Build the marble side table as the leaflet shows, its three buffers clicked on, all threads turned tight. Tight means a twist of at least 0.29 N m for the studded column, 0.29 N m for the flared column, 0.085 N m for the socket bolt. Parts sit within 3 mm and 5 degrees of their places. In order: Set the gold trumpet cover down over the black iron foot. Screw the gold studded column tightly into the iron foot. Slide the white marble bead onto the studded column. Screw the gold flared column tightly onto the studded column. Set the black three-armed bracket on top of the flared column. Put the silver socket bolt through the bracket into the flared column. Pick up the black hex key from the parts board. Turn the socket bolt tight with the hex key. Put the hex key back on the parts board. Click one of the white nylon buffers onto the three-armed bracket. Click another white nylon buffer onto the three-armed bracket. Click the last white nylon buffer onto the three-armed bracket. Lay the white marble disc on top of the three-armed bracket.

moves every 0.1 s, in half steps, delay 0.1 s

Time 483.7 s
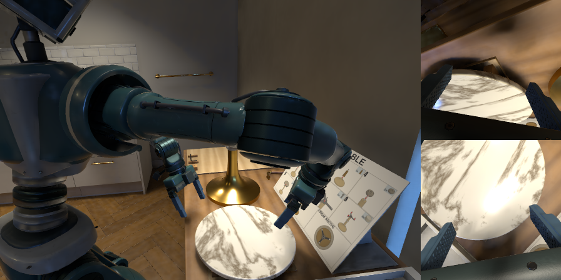C521 R547602380464591522552500586100e520521320 L482620414536591479551500586100e410548475

hold
R506510492 L500500497
R512522483 L499500496
R522540471 L500500494
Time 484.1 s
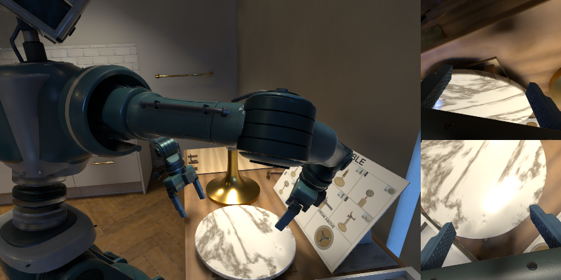C521 R549604378464591522552500586100e520522320 L482620413536591479551500586100e410548475

R530552459 L500500494
R533558454
R532556458
R525544468
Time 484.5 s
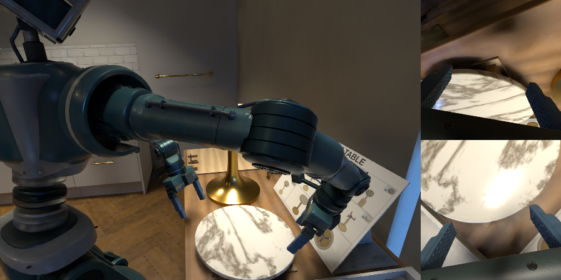C521 R556616369464590522552500586100e522526323 L482620412536591479551500586100e410548475

R516528479
R506514489
hold
hold
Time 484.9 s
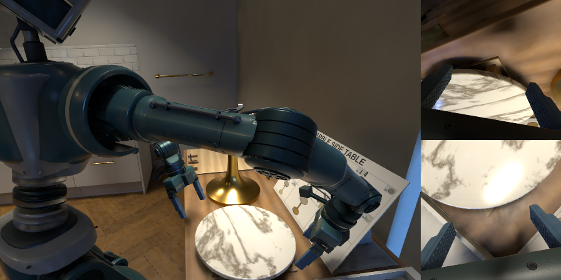C521 R558620366464591522552500586100e523528325 L482620412536591479551500586100e410548475

hold
R500508503 L506510497
R500518506 L510520493
R498530510 L517532489
R497538511 L523540486
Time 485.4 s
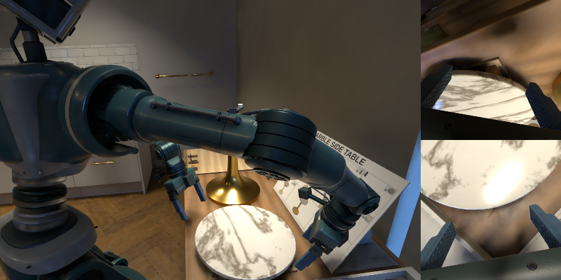C521 R558623367464591522552500586100e524530327 L483623411536591479551500586100e412551472

R493540510 L523540486
R491534508 L519536488
R489528508 L514534492
R490526507 L513530493
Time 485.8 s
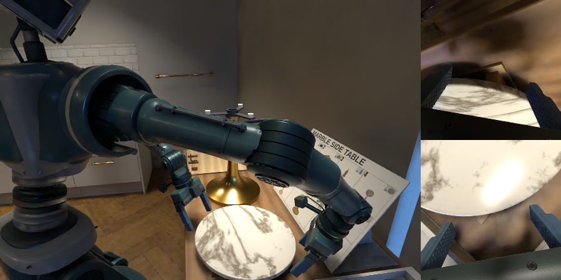C521 R556631369464591522552500586100e525535330 L488632408536591479551500586100e414556465

R491520506 L510522496
R494512503 L506514494
R496506501 L503508497
hold
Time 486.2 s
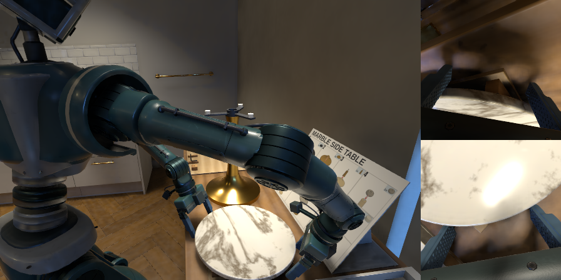C521 R554635370464591522552500586100e525536330 L490636407536591479551500586100e415558463

R500500500
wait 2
R496500504 L504500499
R490500507 L509500494
R489500505 L511500492
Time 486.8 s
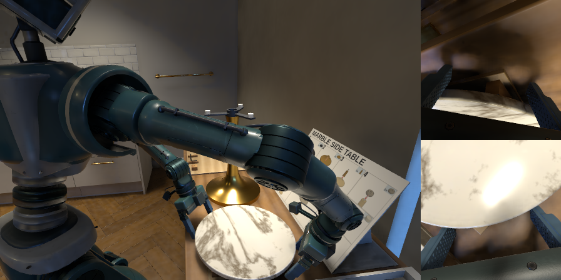C521 R554635371464591522552500586100e525536330 L490636407536591479551500586100e416558462

R489500505 L511498492
R484500510 L517498489
R480500511 L521496488
R476500515 L524496485
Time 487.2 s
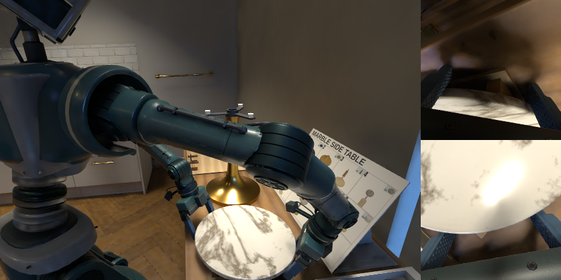C521 R553635371466592521552500586100e525535329 L491637407535591479553500585101e416558460

R473500518 L526494483
R470500518 L529494481
R469500519 L529494481
R469500522 L529494481
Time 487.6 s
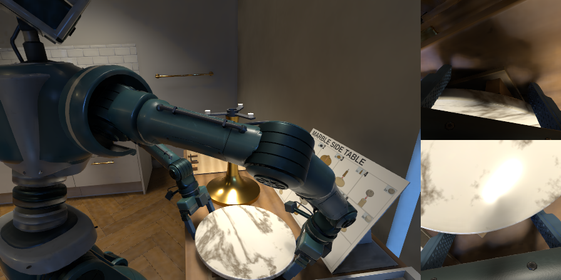C521 R553635370467592520552500585101e524534329 L491637407533592479554500584102e417558460

R467500524 L530494482497494494500
hold
hold
L529492481
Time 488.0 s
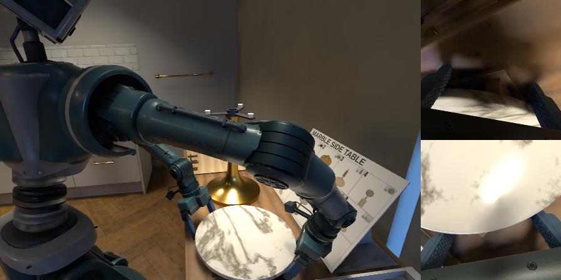C521 R553635370468592520552500585101e524534329 L492637407533592478554501584102e417558460

R467496524 L529488481
R467490524 L529482481
R467478524 L529470481
R466464522 L530454479
R464450521 L529432478
